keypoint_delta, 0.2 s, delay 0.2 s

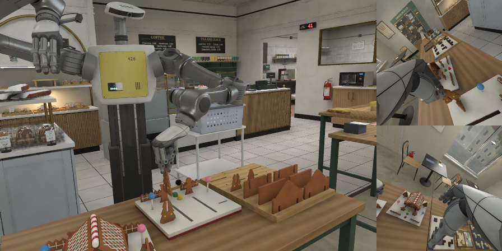R -389 -25 821, 0 100 0, 23 0 -97, 104, tips 9 -10 133, 25 112 135, 7 113 135, -11 113 131. L -84 293 827, -4 100 -2, 82 5 57, 0, tips 17 -40 135, 18 -57 136, 7 -48 69, -11 -45 62. Base. Camera 1298, -1 19 98, 100 4 0

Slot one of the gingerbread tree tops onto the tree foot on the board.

R501500501 L499514499501500499501500499t502492498i501508498m500500500r500500500 B500500500
